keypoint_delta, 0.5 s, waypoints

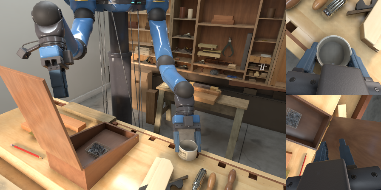R -226 231 509, 18 89 -43, 13 -45 -88, 28. L 166 484 580, 1 77 -64, -100 0 -2, 66. Camera 512, 0 42 91, 100 -1 0

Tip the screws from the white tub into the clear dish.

R552609524456509545497535568 L500506500477500499525499499
